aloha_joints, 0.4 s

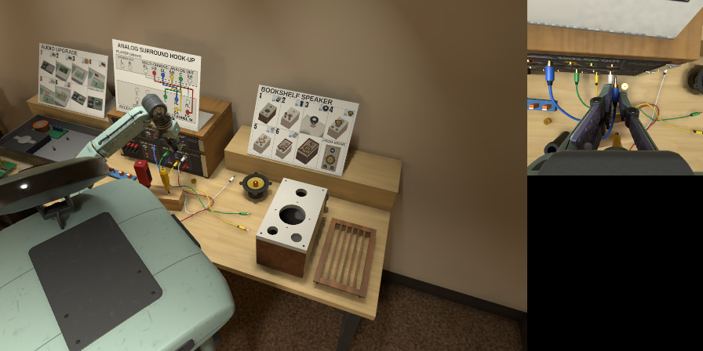R joints 9 98 65 86 -86 -100 -37, 600 -481 1014, 15 -28 -95, -85 -53 2, 11. Torso joints 608. Base. Camera -506 -9 1921, 56 -47 -68, -64 -76 1
[0.155, 1.707, 1.135, 1.495, -1.493, -1.744, -0.641, 0.09, 0.608, 0.000, 0.000, 0.000]

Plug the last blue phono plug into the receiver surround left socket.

[0.067, 1.624, 1.173, 1.501, -1.438, -1.693, -0.496, 0.00, 0.607, 0.000, 0.000, 0.000]
